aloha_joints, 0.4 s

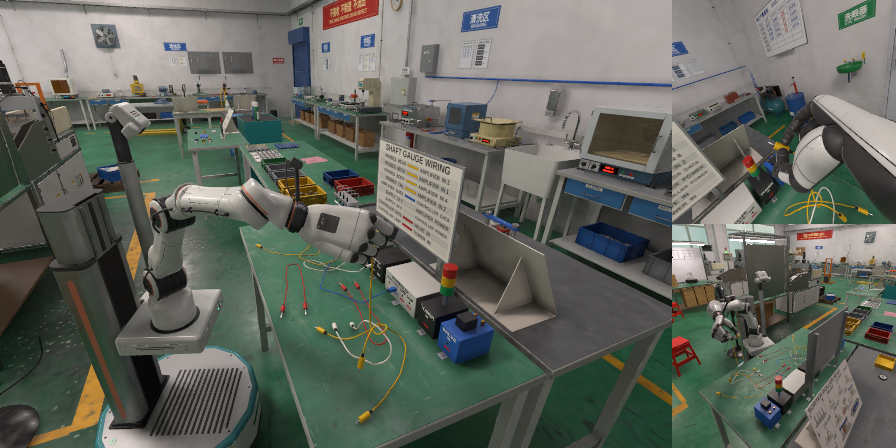R joints 42 25 53 36 62 -13, 753 -340 1203, 64 51 -57, 70 -69 17, 0, tips 25 52 154, 27 79 156, 9 64 89, -15 61 80, -31 60 73. Torso joints 295. Base. Camera 622 -1019 1554, 4 91 -42, 100 -4 0
[0.741, 0.437, 0.921, 0.621, 1.079, -0.229, 0.00, 0.025, 0.052, 0.154, 0.027, 0.079, 0.156, 0.009, 0.064, 0.089, -0.015, 0.061, 0.080, -0.031, 0.060, 0.073, 0.295, 0.000, 0.000, 0.000]

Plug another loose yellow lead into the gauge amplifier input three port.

[0.695, 0.338, 0.928, 0.607, 0.893, 0.047, 0.00, 0.026, 0.062, 0.149, 0.028, 0.069, 0.151, 0.009, 0.064, 0.089, -0.015, 0.061, 0.079, -0.030, 0.059, 0.073, 0.295, 0.000, 0.000, 0.000]
